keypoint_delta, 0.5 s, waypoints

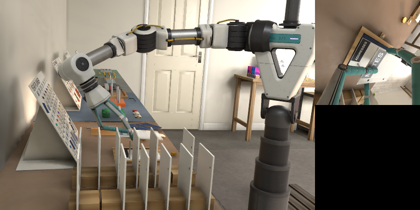R -103 349 1148, 54 84 11, 82 -55 16, 88, tips 0 23 184, 57 30 201, -56 30 202. Base. Camera 1222, 1 19 98, 100 -6 0

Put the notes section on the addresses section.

R499513497515491505489505499t500500500i489498501m510498500 B500500500
